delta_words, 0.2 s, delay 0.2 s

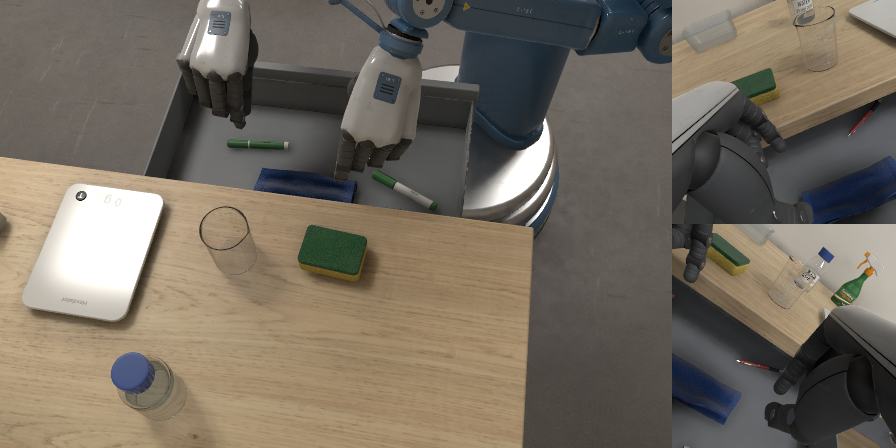R -216 911 694, -3 97 -25, -17 -25 -95, 2, tips 21 49 177, 22 83 179, 9 62 105, -14 56 94, -30 55 85. L -33 900 601, -29 96 4, 17 1 99, 47, tips 21 -20 176, 21 -113 178, 8 -62 105, -14 -57 93, -31 -56 85. Camera 1816, -5 89 46, 100 5 0

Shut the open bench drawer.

R up 4 away 46 tipnear 4 tipleft 1 close 2t500505500i501495499m500500499r499501500l500500500 L right 4 up 12 tipright 1t500500500i500500500m500500500r500500500l500500500
